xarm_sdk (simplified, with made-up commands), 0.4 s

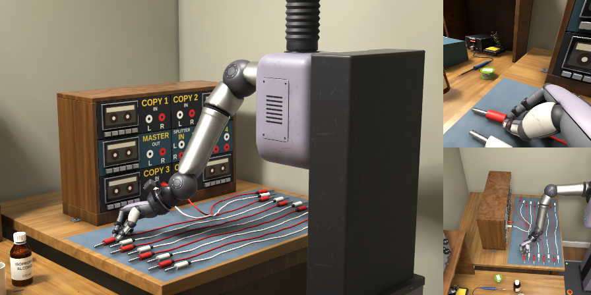R 507 132 813, 0 68 -73, 100 0 0, 0, tips 13 30 105, 14 44 106, 6 37 59, -8 34 52. Base. Camera -802 1023 1334, 71 -68 -19, -69 -72 0
arm.set_servo_cartesian([506.5, 131.7, 813.4, -179.9, -42.9, 90.1])
arm.set_gripper_position(0)
arm.move_thumb(12.9, 30.5, 104.7)
arm.move_index(14.2, 44.4, 105.9)
arm.move_middle(5.5, 36.5, 59.0)
arm.move_ring(-8.2, 33.9, 52.5)
base.move(0.0, 0.0, 0.0)

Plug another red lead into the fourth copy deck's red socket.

arm.set_servo_cartesian([507.8, 101.1, 882.0, -178.3, -44.1, 78.3])
arm.move_thumb(13.6, 43.8, 100.5)
arm.move_index(16.1, 30.7, 100.6)
arm.move_middle(5.5, 36.6, 54.9)
arm.move_ring(-8.2, 33.9, 49.7)
base.move(0.1, 0.0, 0.0)
